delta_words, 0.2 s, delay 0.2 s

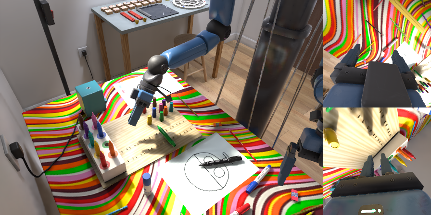R -105 623 610, -42 75 -51, 17 -49 -86, 23. L 314 462 256, -15 94 -31, -91 0 42, 94. Base. Camera 711, 0 67 74, 100 0 0

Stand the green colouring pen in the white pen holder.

R right 30 down 3 near 1 tipaway 1 cw 11 tipright 14 L right 0 B500500500
